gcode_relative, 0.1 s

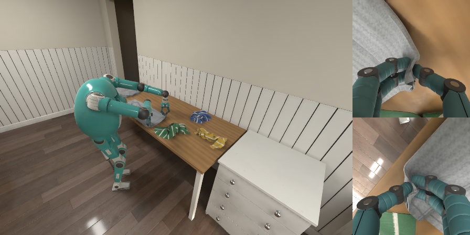R 371 -22 817, -2 -11 -99, 21 97 -11, 0, tips 0 -6 141, 12 8 144, -12 9 144. L 561 111 853, 0 -1 -100, 98 -21 0, 0, tips 0 8 143, 12 -8 144, -12 -8 144. Base. Camera 346 -1262 1666, 21 83 -52, 98 -21 5

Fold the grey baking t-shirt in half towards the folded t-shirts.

T1 G91 G1 X0.2 Y-0.5 Z0.8
T1 M100 (thumb) 0.0 2.1 -1.3
T1 M100 (index) 0.0 -1.9 -0.8
T1 M100 (middle) 0.0 -2.2 -1.3
